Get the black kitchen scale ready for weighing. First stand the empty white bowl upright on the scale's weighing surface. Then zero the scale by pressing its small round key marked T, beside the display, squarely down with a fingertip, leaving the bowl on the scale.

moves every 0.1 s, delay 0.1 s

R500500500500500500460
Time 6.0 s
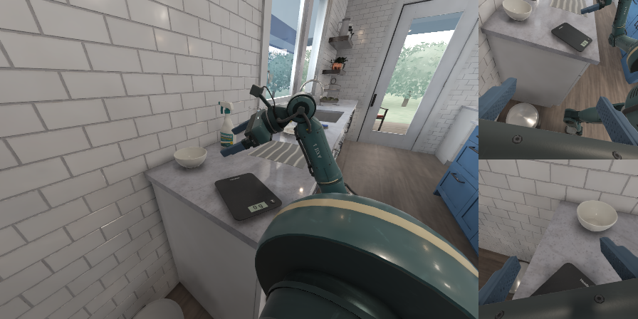C526 R491545361419551530521478595110e570582331 L410527265552555565580495441110e386554181

R494503504500501499460
R486507510499503497460
R476510517498505496460
R468513523497507495460
R464515525497508494463
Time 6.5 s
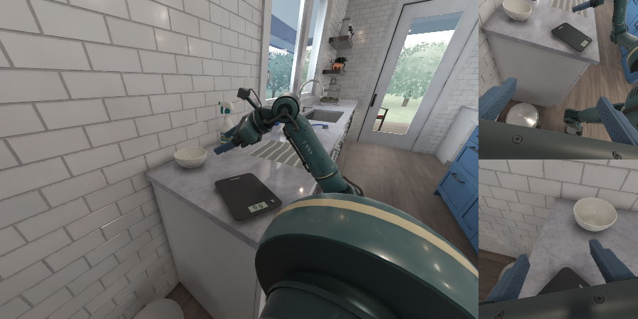C526 R483549367423555533525479594078e571578333 L410527265552555565580495441110e386554181

R463515526497509493500
R463515526498509493500
R464515526498508494500e491413507
R464516526497508494500e474413504
R462516525497508494500e457425504
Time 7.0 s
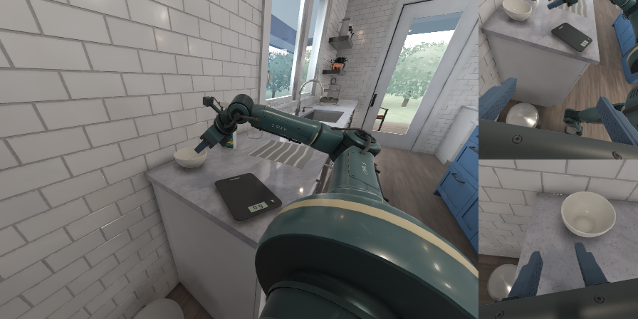C526 R464558381437567540537480591045e571542340 L410527265552555565580495441110e385554181

R461515524497508494500e447445505
R462515523497508494500
R468513519498506495500
R475509514498504497500
R485505508499503498500
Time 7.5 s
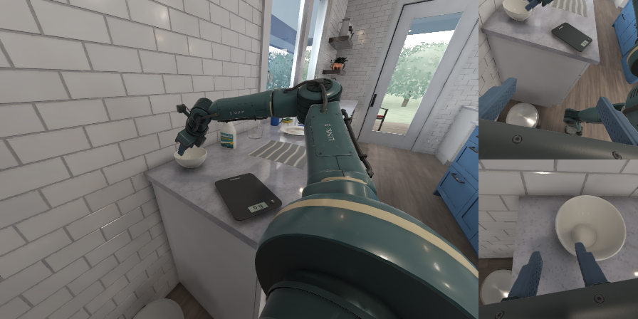C526 R446566393452575545547479586045e544514342 L410527265552555565580495441110e386555181

R494502503
hold
hold
R500502501
R495510505
R490520510
